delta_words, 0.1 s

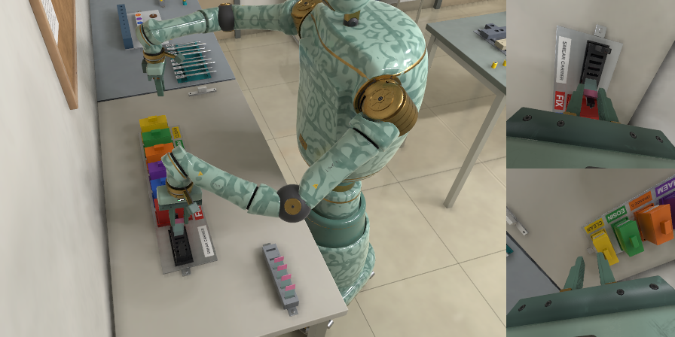R -315 859 1230, 0 100 0, 4 0 -100, 24. L -202 940 731, -12 99 -5, -95 -13 -28, 25. Base. Camera 1039, 0 71 70, 100 0 0

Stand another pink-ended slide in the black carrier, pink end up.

R right 0 L left 4 down 3 near 1 tipaway 1 tipright 3 close 3 B500500500
